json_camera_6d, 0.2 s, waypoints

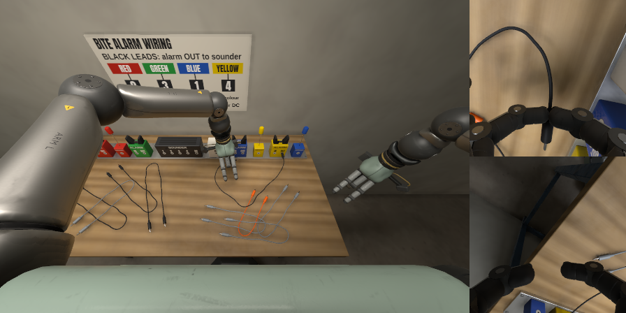R 447 95 602, -15 54 83, -77 47 -44, 25, tips 0 -22 129, 23 102 129, 0 20 131, -23 103 129. L -27 28 725, 12 64 76, -12 -75 65, 0, tips 0 10 129, 23 -84 141, 0 -6 131, -23 -87 141. Base. Head 0 52. Camera 661, 0 -62 -79
{"right": {"position": [0.447, 0.095, 0.602], "rotation": [0.624, 0.701, -0.344, -0.767, 0.468, -0.438], "gripper": 0.025, "thumb": [0.000, -0.022, 0.129], "index": [0.023, 0.102, 0.129], "middle": [0.000, 0.020, 0.131], "ring": [-0.023, 0.103, 0.129]}, "left": {"position": [-0.027, 0.028, 0.725], "rotation": [-0.985, 0.170, 0.008, -0.124, -0.750, 0.650], "gripper": 0.000, "thumb": [0.000, 0.010, 0.129], "index": [0.023, -0.084, 0.141], "middle": [0.000, -0.006, 0.131], "ring": [-0.023, -0.087, 0.141]}, "base": [0.000, 0.000, 0.000], "head": [-0.001, 0.903]}

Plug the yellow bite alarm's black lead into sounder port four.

{"right": {"position": [0.447, 0.096, 0.602], "rotation": [0.624, 0.702, -0.343, -0.768, 0.468, -0.438], "gripper": 0.025, "thumb": [0.000, -0.022, 0.129], "index": [0.023, 0.102, 0.129], "middle": [0.000, 0.020, 0.131], "ring": [-0.023, 0.103, 0.129]}, "left": {"position": [-0.065, 0.030, 0.726], "rotation": [-0.928, 0.338, -0.160, -0.361, -0.701, 0.616], "gripper": 0.000, "thumb": [0.000, 0.000, 0.123], "index": [0.023, -0.086, 0.141], "middle": [0.000, 0.010, 0.120], "ring": [-0.023, -0.088, 0.140]}, "base": [0.000, 0.000, 0.000], "head": [-0.004, 0.904]}
